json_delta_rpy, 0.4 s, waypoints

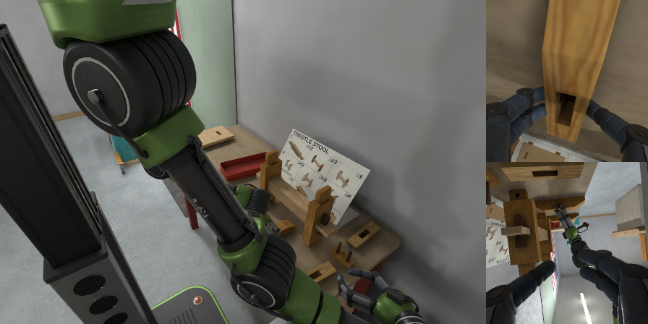R 438 -416 210, -3 96 -28, -100 -2 2, 27, tips 0 -22 145, 12 22 147, -12 22 147. L 452 -81 37, 35 -23 -91, -1 97 -25, 36, tips 0 25 144, 12 -27 146, -12 -29 146. Base. Camera 26 -574 833, 43 70 -57, 84 -54 -2

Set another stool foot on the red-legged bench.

{"right": {"position": {"x": -0.2, "y": -0.1, "z": 0.0}, "rotation": {"roll": -0.1, "pitch": 0.0, "yaw": 0.0}, "grip": 0.21, "thumb": {"thumb_x": 0.0, "thumb_y": 0.2, "thumb_z": 0.0}, "index": {"index_x": 0.0, "index_y": 0.0, "index_z": -0.8}, "middle": {"middle_x": 0.0, "middle_y": 0.2, "middle_z": 0.5}}, "left": {"position": {"x": 0.1, "y": -0.3, "z": -4.7}, "grip": 0.18, "thumb": {"thumb_x": 0.0, "thumb_y": -2.6, "thumb_z": -0.5}, "index": {"index_x": 0.0, "index_y": 2.4, "index_z": -0.5}, "middle": {"middle_x": 0.0, "middle_y": 2.9, "middle_z": -0.5}}, "base": {"forward": -0.1, "left": -0.2, "turn_left": 0.0}}
